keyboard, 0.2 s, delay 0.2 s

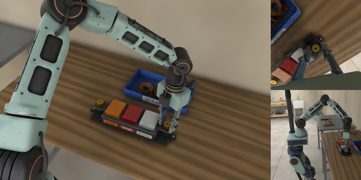R 147 729 606, 0 100 -1, 66 -1 -75, 38. Base. Camera 1660, 3 68 73, 100 -4 0

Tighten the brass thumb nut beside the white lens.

> r1 q26
